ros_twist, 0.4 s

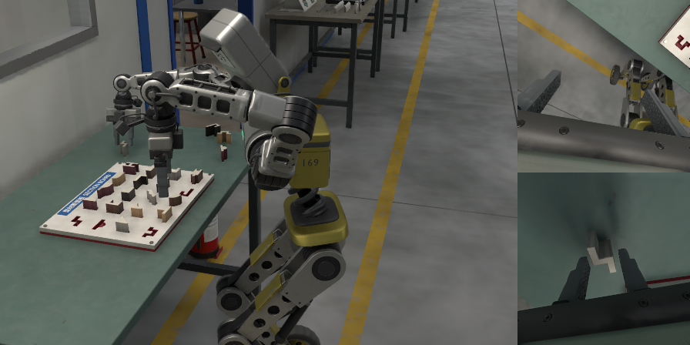R 514 -455 45, 6 21 -98, -96 28 1, 40. L 303 385 294, 0 0 -100, 0 -100 0, 110. Base. Camera 185 1669 907, -6 -90 -42, -100 7 -1

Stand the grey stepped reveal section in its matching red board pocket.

right_twist: {linear: {x: 0.001, y: 0.000, z: -0.024}, angular: {x: -0.02, y: -0.01, z: 0.00}}
right_gripper: {position: 0.040}
left_twist: {linear: {x: 0.000, y: 0.000, z: 0.000}, angular: {x: 0.00, y: 0.00, z: 0.00}}
left_gripper: {position: 0.110}
cmd_vel: {linear: {x: 0.000, y: 0.000}, angular: {z: 0.000}}
